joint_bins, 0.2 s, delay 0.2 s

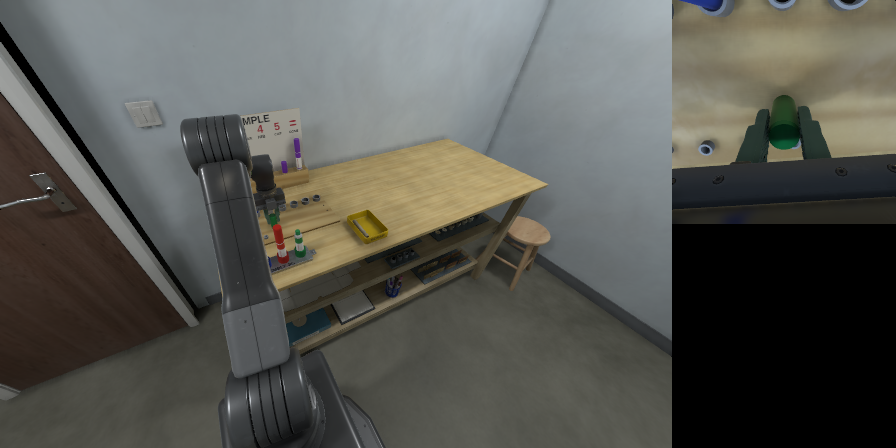R joints 8 54 61 0 64 -7, 669 -157 869, 0 0 -100, -2 -100 0, 26. Torso joints 421. Base. Camera -92 -39 1471, 67 -35 -65, -46 -89 0

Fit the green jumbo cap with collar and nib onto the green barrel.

130 115 134 128 135 126 2 128 128 128 128
